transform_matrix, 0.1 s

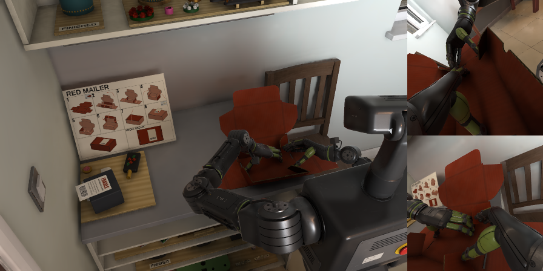R 486 -89 824, 11 86 -50, 99 -9 7, 87, tips 15 -3 125, 21 98 126, 4 98 125, -13 100 122, -27 99 105. L 504 24 777, 3 -2 -100, -8 100 -2, 96, tips 15 37 105, 21 -130 107, 4 -131 108, -13 -131 105, -31 -125 83. Base. Camera -335 487 1794, 72 -19 -66, -29 -96 -3
right matrix: -0.017 0.993 0.115 0.486 0.509 -0.090 0.856 -0.089 0.860 0.073 -0.504 0.824; gripper: 0.087; thumb: 0.015 -0.003 0.125; index: 0.021 0.098 0.126; middle: 0.004 0.098 0.125; ring: -0.013 0.100 0.122; little: -0.027 0.099 0.105
left matrix: -0.996 -0.079 0.028 0.504 -0.080 0.997 -0.020 0.024 -0.026 -0.022 -0.999 0.777; gripper: 0.096; thumb: 0.015 0.037 0.105; index: 0.021 -0.130 0.107; middle: 0.004 -0.131 0.108; ring: -0.013 -0.131 0.105; little: -0.031 -0.125 0.083
base: 0.000 0.000 0.000

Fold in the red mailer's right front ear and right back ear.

right matrix: -0.016 0.993 0.114 0.487 0.510 -0.090 0.856 -0.089 0.860 0.072 -0.505 0.823; gripper: 0.078; thumb: 0.015 0.005 0.126; index: 0.021 0.093 0.126; middle: 0.004 0.096 0.125; little: -0.028 0.100 0.104
left matrix: -0.997 -0.082 0.010 0.502 -0.082 0.996 0.025 0.028 -0.012 0.024 -1.000 0.763; thumb: 0.016 0.032 0.109; middle: 0.003 -0.114 0.117; little: -0.030 -0.125 0.083
